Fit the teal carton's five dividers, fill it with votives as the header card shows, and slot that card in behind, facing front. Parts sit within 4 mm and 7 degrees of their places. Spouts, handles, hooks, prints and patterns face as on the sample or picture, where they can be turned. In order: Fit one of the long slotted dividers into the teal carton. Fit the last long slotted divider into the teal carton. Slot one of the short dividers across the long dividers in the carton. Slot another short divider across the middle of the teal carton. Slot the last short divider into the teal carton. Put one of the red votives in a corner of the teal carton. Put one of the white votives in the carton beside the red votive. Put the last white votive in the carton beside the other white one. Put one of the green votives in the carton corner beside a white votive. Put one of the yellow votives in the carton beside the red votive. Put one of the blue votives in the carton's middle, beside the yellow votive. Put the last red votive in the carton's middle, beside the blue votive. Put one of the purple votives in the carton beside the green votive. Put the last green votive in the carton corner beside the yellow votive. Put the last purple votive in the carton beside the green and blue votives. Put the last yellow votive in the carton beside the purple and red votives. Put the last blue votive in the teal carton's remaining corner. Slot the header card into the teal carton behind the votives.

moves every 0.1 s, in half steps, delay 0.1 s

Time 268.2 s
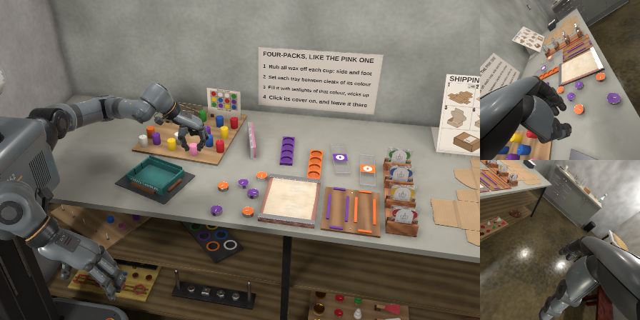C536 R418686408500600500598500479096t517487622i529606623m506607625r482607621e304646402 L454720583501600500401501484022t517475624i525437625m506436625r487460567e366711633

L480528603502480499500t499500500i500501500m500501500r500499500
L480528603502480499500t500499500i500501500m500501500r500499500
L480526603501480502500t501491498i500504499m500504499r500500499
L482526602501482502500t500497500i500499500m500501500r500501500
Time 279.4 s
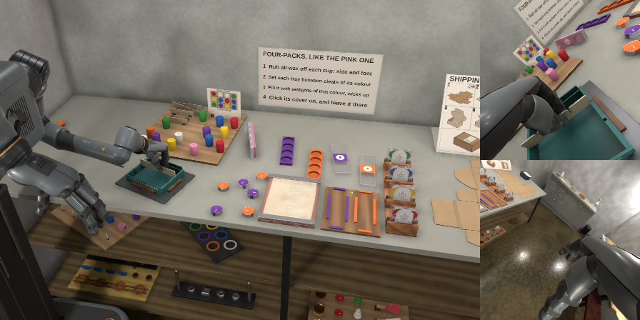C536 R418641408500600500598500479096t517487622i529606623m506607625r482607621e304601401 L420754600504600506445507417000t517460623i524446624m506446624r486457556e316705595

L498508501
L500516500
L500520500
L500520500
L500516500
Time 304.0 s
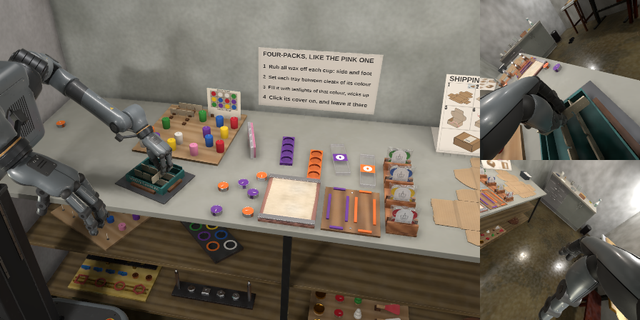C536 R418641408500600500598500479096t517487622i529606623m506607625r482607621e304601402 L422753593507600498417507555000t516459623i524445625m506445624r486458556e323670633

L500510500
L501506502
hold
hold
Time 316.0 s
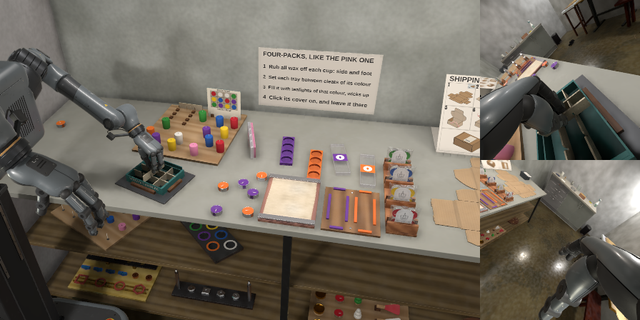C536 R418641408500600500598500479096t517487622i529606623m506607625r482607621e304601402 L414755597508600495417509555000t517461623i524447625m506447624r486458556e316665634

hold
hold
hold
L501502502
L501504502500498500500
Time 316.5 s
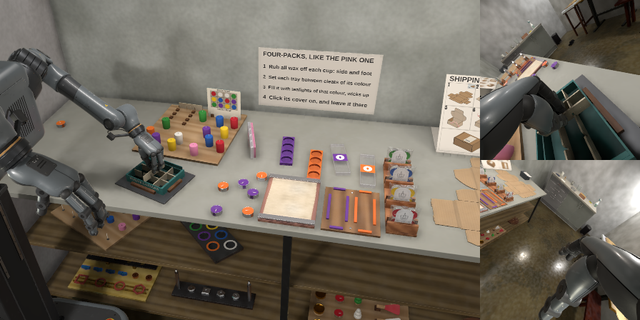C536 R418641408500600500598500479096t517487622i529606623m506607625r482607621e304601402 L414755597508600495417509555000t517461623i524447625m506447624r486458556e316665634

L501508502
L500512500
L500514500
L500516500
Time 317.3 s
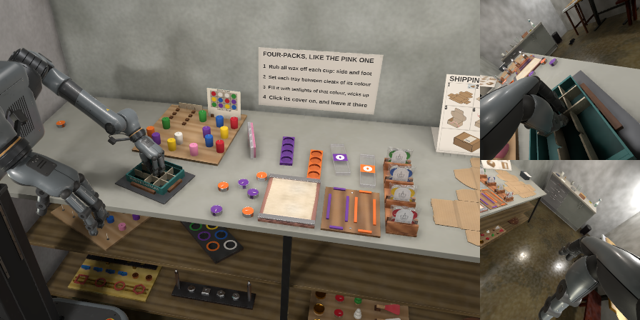C536 R418641408500600500598500479096t517487622i529606623m506607625r482607621e304601402 L414759598508600495417509555000t517461623i524447625m506447624r486458556e317668633

hold
Lt502486495i499508497m500505497
L500502500t501495499i500503499m500502499
Lt500501500i500499500m500499500
Lt500501500i500499500m500499500
Lt500502500i500498500m500498500
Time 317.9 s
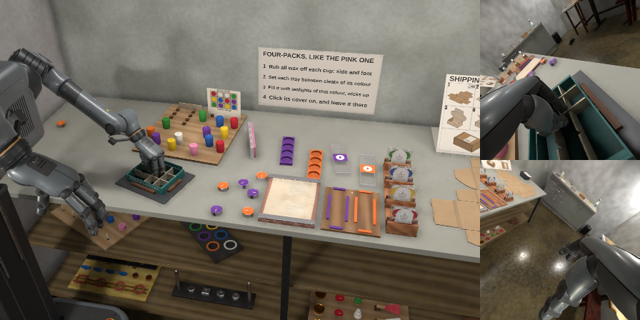C536 R418641408500600500598500479096t517487622i529606623m506607625r482607621e304601402 L414759598508600495417509555000t517462624i524446625m506446624r486458556e317668632

L500500500t500502500i500498500m500498500
L500484500t500505500i501493500m500494500r500501502
L502466504t500505500m500494500r500501505
L503454519502492499500t500503500r500501505
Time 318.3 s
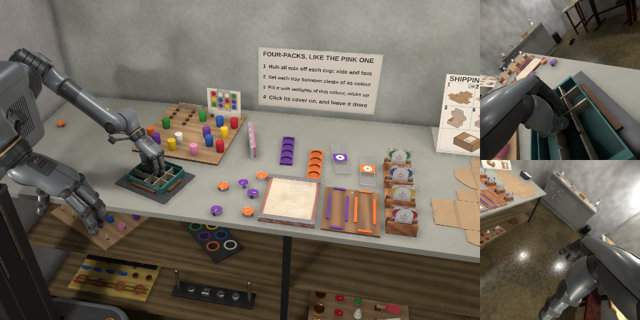C536 R418641408500600500598500479096t517487622i529606623m506607625r482607621e304601402 L414756598508600495417509555010t517467624i525440625m506441624r487459558e316666633

L507450539501484497500r500501506
L510456562499474498500r500501505
L513464581501468497500r500501505
L516474591501464497500
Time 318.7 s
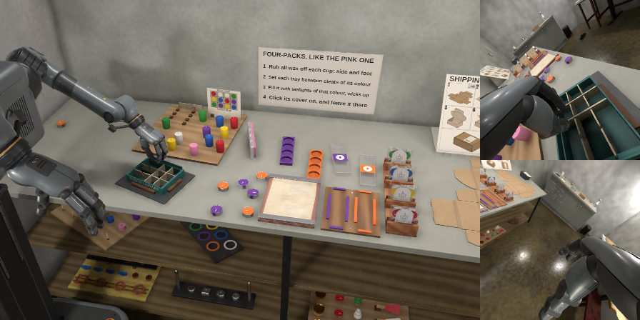C536 R418641408500600500598500479096t517487622i529606623m506607625r482607621e304601402 L416747610510599497409510539013t517468624i525438625m506439624r487460565e310663632

L516478591501462497500
L516478591501462497500
L516478591503464496500
L516480591504464498500
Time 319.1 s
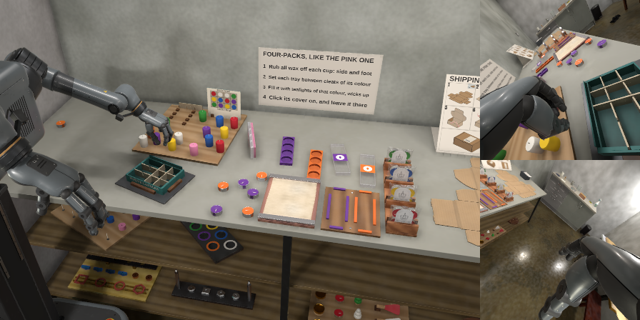C536 R418641408500600500598500479096t517487622i529606623m506607625r482607621e304601402 L419742628512599500402512516013t517468624i525438625m506439624r487460567e306666629

L515480589502464499500
L517478588501464497500
L518478590503464496500
L516480591503462496500
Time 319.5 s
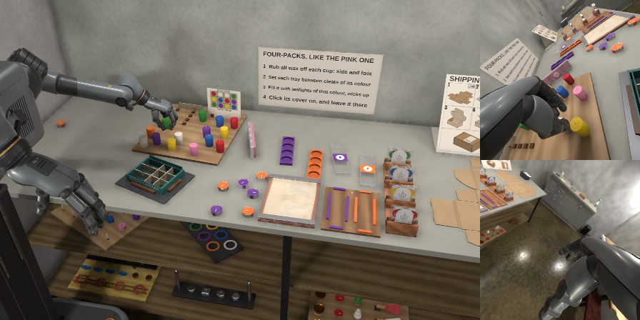C536 R418641408500600500598500479096t517487622i529606623m506607625r482607621e304601402 L423737648513599504402514489013t517468624i525438625m506439624r487460567e307673626

L515480589501462497500
L517478588502464499500
L518478590504464498500
L518478590504464498500
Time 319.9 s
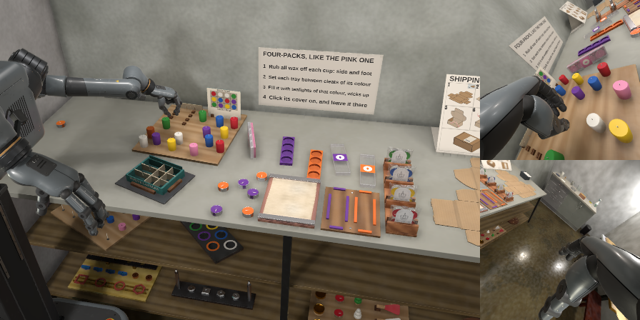C536 R418641408500600500598500479096t517487622i529606623m506607625r482607621e304601402 L426732670513599509410516459013t517468624i525438625m506439624r487460567e314681624

L518478590504464498500
L518476590503464496500
L518478590503464496500
L518478590504464498500
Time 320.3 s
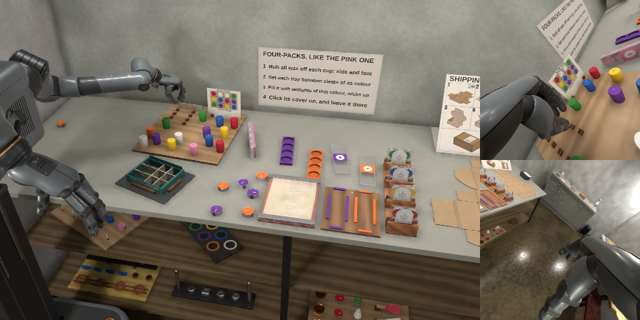C536 R418641408500600500598500479096t517487622i529606623m506607625r482607621e304601402 L430727690513598513425518436013t517468624i525438625m506439624r487460567e326685626

L518478590504462498500
L519476592504462498500
L519476592504464498500
L519478587504466498500e584474514
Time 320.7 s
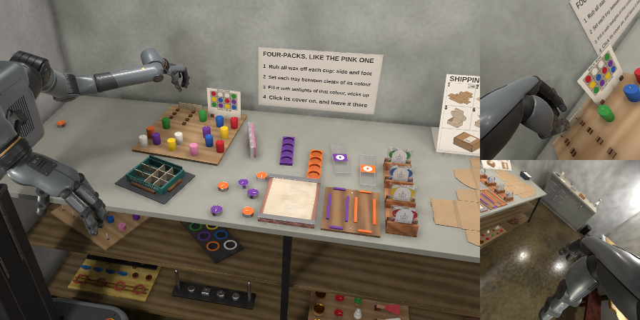C536 R418641408500600500598500479096t517487622i529606623m506607625r482607621e304601402 L433723708510598516443519420013t517468624i525438625m506439624r487460567e338685627

L519482583504466498500
L516488573504470498500
L513494559504478498500
L507500539503486501500
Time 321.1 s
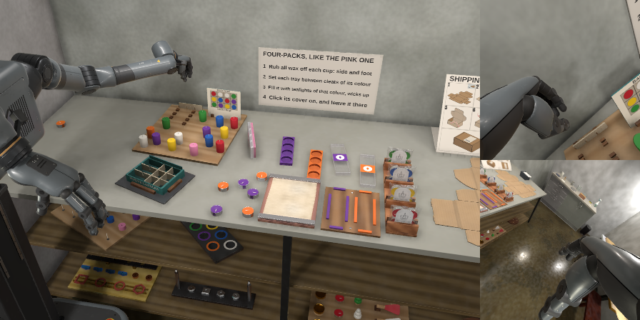C536 R418641408500600500598500479096t517487622i529606623m506607625r482607621e304600402 L436721726508598519465521408013t517468624i525438625m506439624r487460567e361678629

L503504523503492501500
L501504511
L499502503502498499500
hold
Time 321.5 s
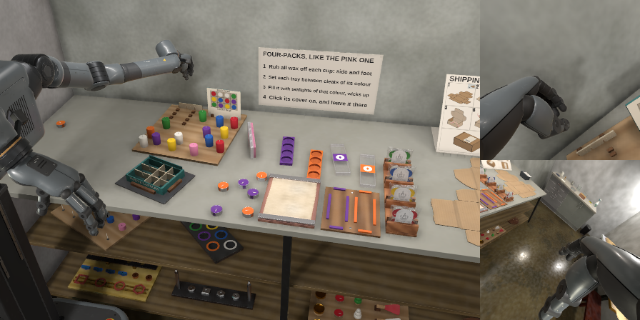C536 R418641408500600500598500479096t517487622i529606623m506607625r482607621e304600402 L437722729507598520469521407013t517468624i525438625m506439624r487460567e366676628

hold
hold
R500508500e500510500 L502506499e498508501
R500520500e500524500 L500520500e498520501
R500534500e500536500 L500536500e500534500
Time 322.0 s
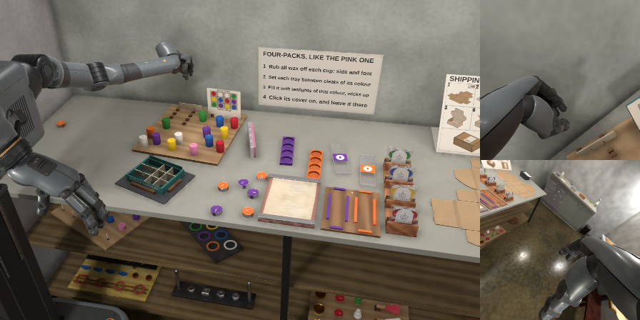C536 R418642408500600500598500479096t517487622i529606623m506607625r482607621e304601402 L437722729507598520469522407013t517468624i525438625m506439624r487460567e366676628

R500546500e498540501 L500546500e502540499
R500554500e498540501 L500552500e505542497
R500544500e498538501 L500544500e504540498
R500538500e500538500 L500538500e500538500
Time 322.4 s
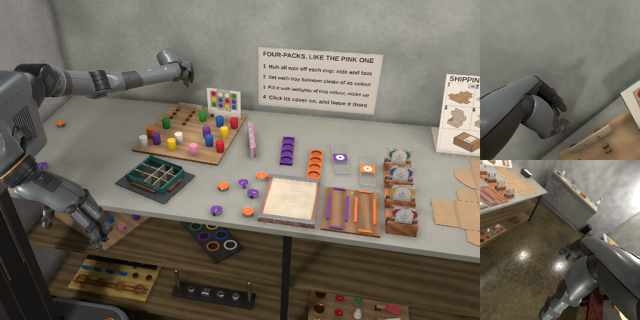C536 R418651408500600500598500479096t517487622i529606623m506607625r482607621e304609402 L437732729507598520469521407013t517468624i525438625m506439624r487460567e367684628

R500536500e500538500 L500536500e498538501
R500538500e500540500 L500538500e500540500
R499540498e500542500 L500540500e500542500
R500540500e500542500 L500540500e500542500
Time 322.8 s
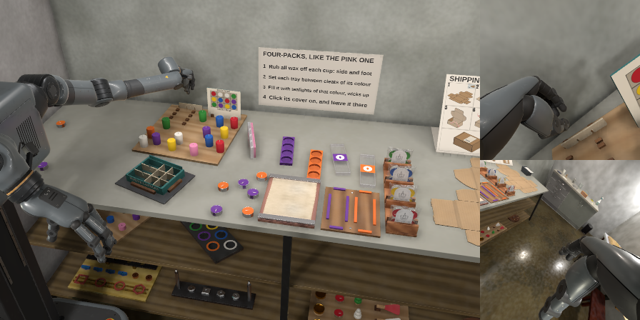C536 R418661408500600500598500479096t517487622i529606623m506607625r482607621e304620402 L437742729507598520469522407013t517468624i525438625m506439624r487460567e367695628

R500542500e500542500 L500542500e500542500
R500540500e500542500 L500540500e498542501
R500532500e499544498 L500532500e495542503
R500518500e501532497 L500516500e495528503
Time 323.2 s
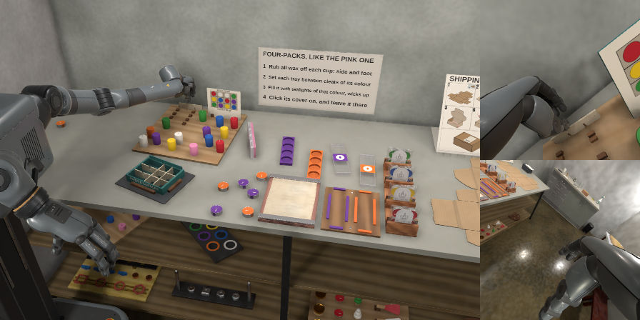C536 R418670408500600500598500479096t517487622i529606623m506607625r482607621e304629402 L437751729507598520469521407013t517468624i525438625m506439624r487460567e366704628

Re499512498
R497500499
hold
hold
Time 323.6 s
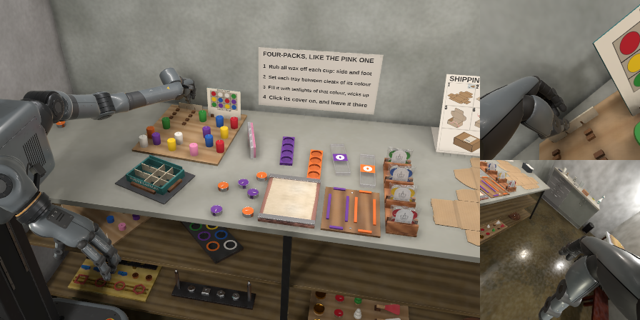C536 R418671408500600500598500479096t517487622i529606623m506607625r482607621e304631402 L437751729507598520469522407013t517468624i525438625m506439624r487460567e366705629

L500502500
L499508498
L498518496500502500500
R500500500 L498524496
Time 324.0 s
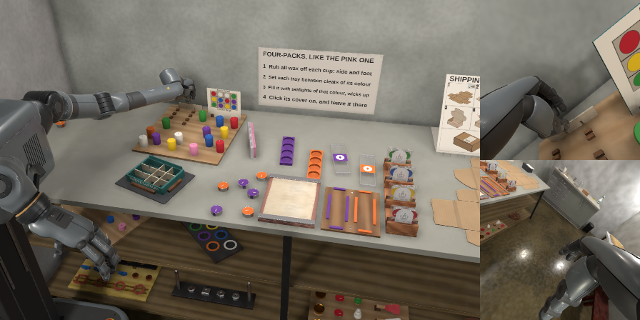C536 R418671408500600500598500479096t517487622i529606623m506607625r482607621e304630402 L437753728507598520469522407013t517468624i525438625m506439624r487460567e366706628

L499526498
L502522499t500494500i499506500m500505500
L500518500
L500512500t500494500i499507499m500505500
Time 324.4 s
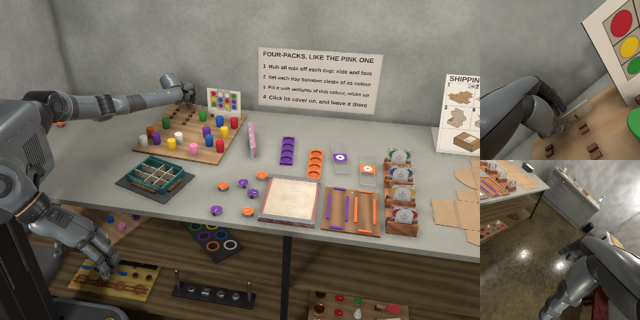C536 R418671408500600500598500479096t517487622i529606623m506607625r482607621e304630402 L437757728507598520469521407011t517467624i525439625m506440624r487460567e367707627

Lt500495500i499507499m500505500
Lt500495500m500505500
Lt500498499i500501500m500501500
Lt501491496i500503498m500502498r500500499
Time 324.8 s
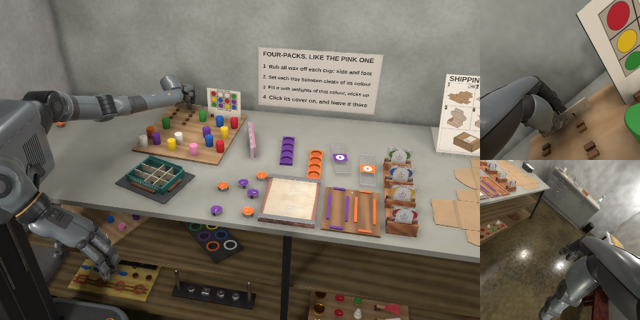C536 R418671408500600500598500479096t517487622i529606623m506607625r482607621e304630402 L437759728507598520469522408000t516462625i524446625m506446625r487460567e368707627

Lt502484494i499506497m500505497r500500497
Lt502481492i499509496m500507495
Lr500500497
Lt503483493i499510496m500508496r500500497
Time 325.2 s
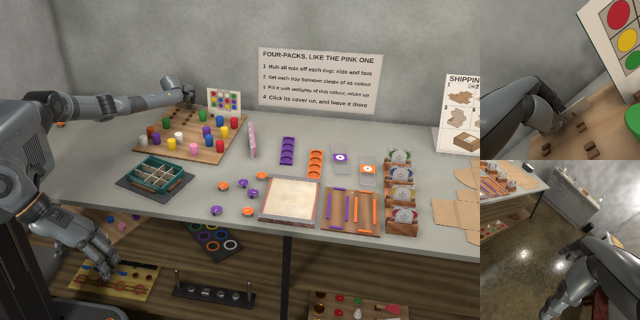C536 R418671408500600500598500479096t517487622i529606623m506607625r482607621e304630402 L437759728507598520469521408000t516460623i524446624m506446624r487460564e368707627

R500498500 L500498500r500500497
R500488500e502492499 L500490500r500500497e497492499
R500476500e500478500 L500476500e497478499
R500466500e500464500 L500464500r500499497e500466500
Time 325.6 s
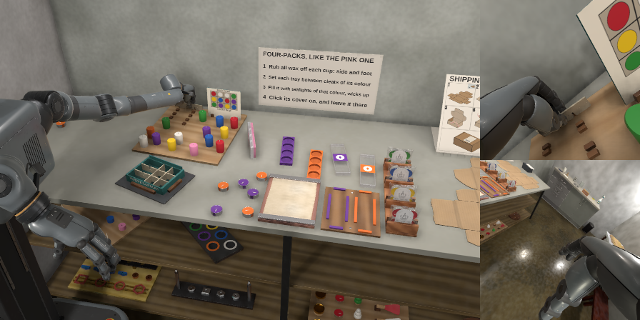C536 R418669408500600500598500479096t517487622i529606623m506607625r482607621e304629402 L437758728507598520469521408000t517460623i524446624m506446624r487460560e368705627

R499458498e502462499 L497456499e496460502
R499448498e501462497 L499448498e492458502
R500452500e501460497 L500452500r500499499e496458502
R500460500e500460500 L500458500e500460500
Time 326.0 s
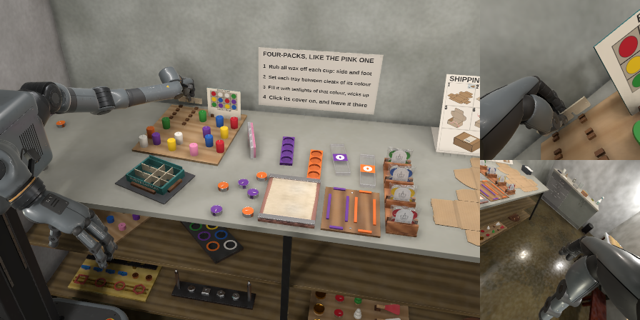C536 R418661408500600500598500479096t517487622i529606623m506607625r482607621e304622401 L437749728507598520469522408000t517460623i524446624m506446624r487459558e367698627

R500462500e500460500 L500462500e500462500
R500462500e500460500 L500462500r500499499e500462500
R500460500e500460500 L498460501e500460500
R500462500e500458500 L500462500e502460499
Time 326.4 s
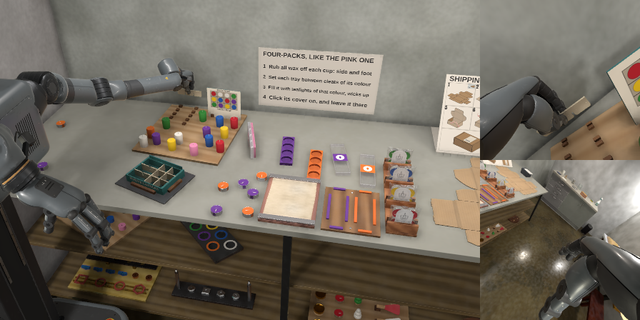C536 R418652408500600500598500479096t517487622i529606623m506607625r482607621e304614401 L437740728507598520469522408000t517460623i524446624m506446624r487458557e367689627

R500460500e500460500 L500460500e500460500
R500462500e500462500 L500462500e500462500
R500462500e500462500 L500462500e500462500
R499462498e500462500 L500462500e500462500
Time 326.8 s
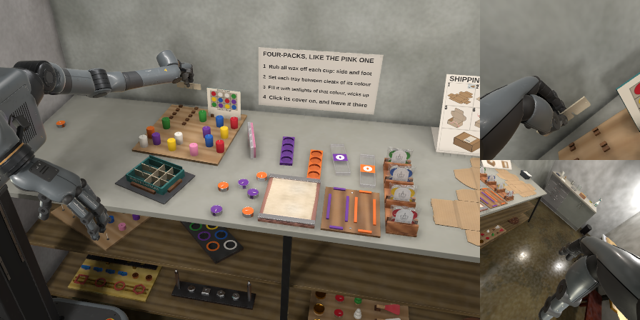C536 R418643408500600500598500479096t517487622i529606623m506607625r482607621e304605401 L437731728507598520469522408000t517460623i524446624m506446624r486457557e367681627

R499460498e500462500 L500460500e500462500
R500462500e500462500 L499462498e499462498
R500462500e500460500 L499462498e499460498
R500460500e498458501 L500460500e500458500
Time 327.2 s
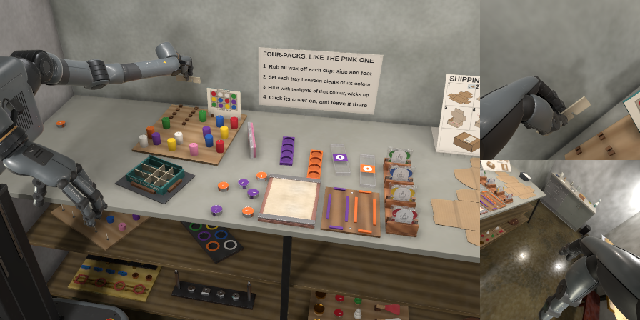C536 R418635408500600500598500479096t517487622i529606623m506607625r482607621e304597401 L437723728507598520469522408000t517460623i524446624m506446624r486457557e367673627

R498462501e498458501 L500462500e502460499
R498470501e498458501 L500470500e505460497
R500482500e498468501 L500482500e507470496
Re498484501 L500492500
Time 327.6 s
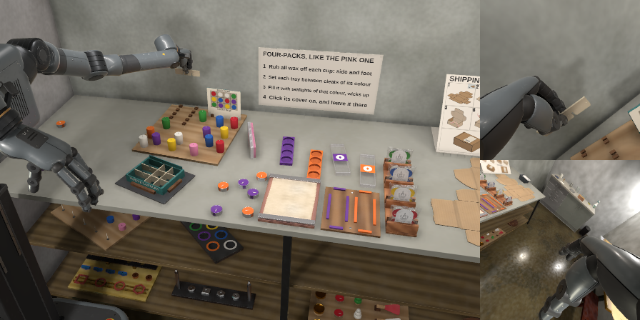C536 R418627408500600500598500479096t517487622i529606623m506607625r482607621e304588401 L437715728507598520469521408000t517460623i524446624m506446624r486457557e367664627

hold
R500498500
hold
hold
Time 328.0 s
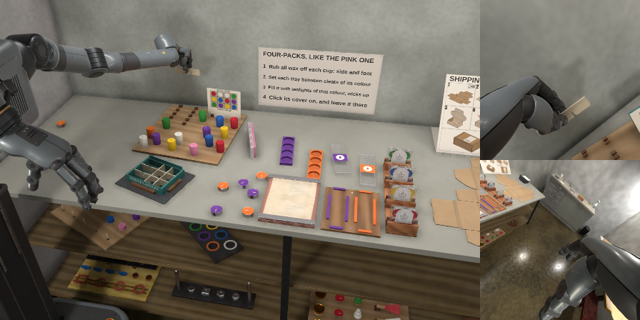C536 R418626408500600500598500479096t517487622i529606623m506607625r482607621e304586402 L437714728507598520469521408000t517460623i524446624m506446624r486457557e368662627

L495502487500506500500
L492508468501514502500
L484518445501522502500
L478520428498530501500
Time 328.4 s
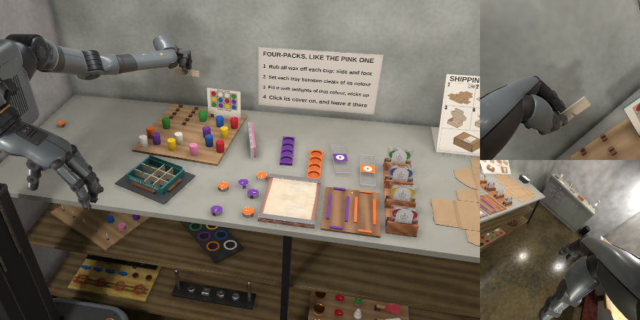C536 R418626408500600500598500479096t517487622i529606623m506607625r482607621e304586402 L436715723508598521462522410000t517460623i524446624m506446624r486457557e357667627

L474522416498534501500
L477520413498538501500
L476524411497538499500
R502500499 L476524411496538500500
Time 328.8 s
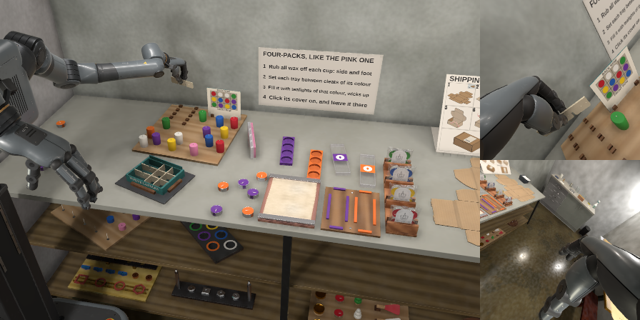C536 R418626408500600500598500479096t517487622i529606623m506607625r482607621e304586402 L431719708511598519443521421000t517460623i524446624m506446624r486457557e340672626

L476526411496538502500
L477524410498538501500e428482497
L476524411498538501500
L476524411496538502500
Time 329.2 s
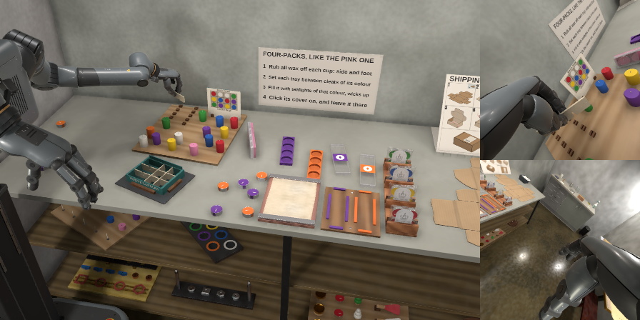C536 R418626408500600500598500479096t517487622i529606623m506607625r482607621e304586401 L427724689515598515423521440000t517460623i524446624m506446624r486457557e323671624

L477526413496538502500
L478526412498538501500
L477524413498538501500
L477524413498538501500
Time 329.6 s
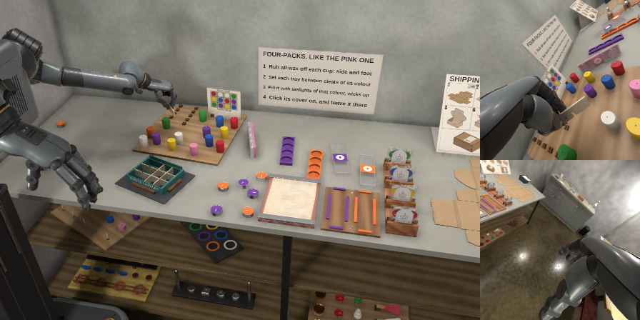C536 R418626408500600500598500479096t517487622i529606623m506607625r482607621e304586401 L422729670517598510409519463000t517460623i524446624m506446624r486457557e311665624

L477524413498538501500
L477524413496538502500
L477524413497538504500
L477524413499538503500
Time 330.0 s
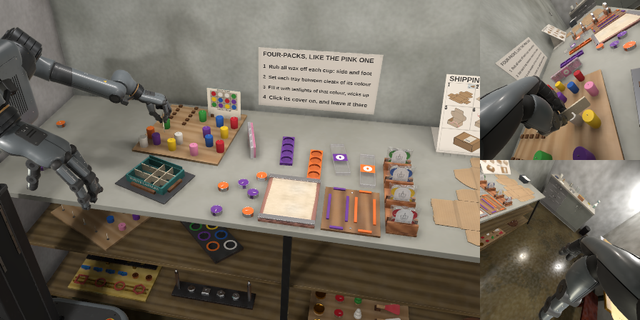C536 R418626408500600500598500479096t517487622i529606623m506607625r482607621e304586401 L416735648517598504402517494000t517460623i524446624m506446624r486457557e306652628

L478522412498538501500
L478522415498538501500
L478522415498538501500
L478524415498536501500
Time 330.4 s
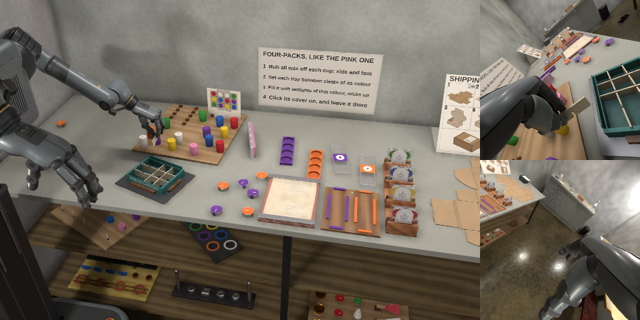C536 R418626408500600500598500479096t517487622i529606623m506607625r482607621e304586401 L412740631516599499403516518000t517460623i524446624m506446624r486457557e308645632

L478526416499536503500
L480526420499536503500
L484526431499530503500t503484494i499511495
L487526446498524501500
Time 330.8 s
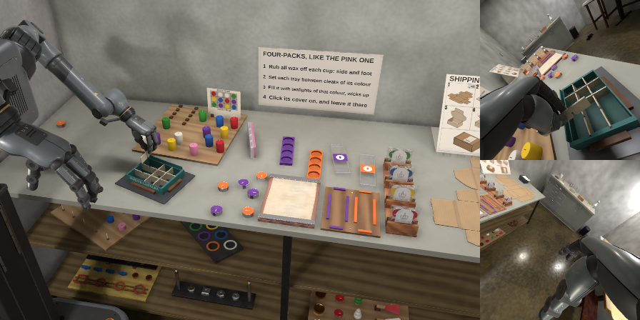C536 R418626408500600500598500479096t517487622i529606623m506607625r482607621e304586401 L407745613514599495411515544000t517460623i524446624m506446624r486457557e316641636

L492522463498516501500
L494518480498508501500
hold
hold
